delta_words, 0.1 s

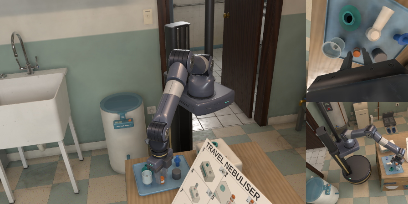R -23 804 864, 0 100 -1, 64 0 77, 31. Base. Camera 834, -3 47 88, 100 7 0

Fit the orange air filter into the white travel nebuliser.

R close 13 B500500500
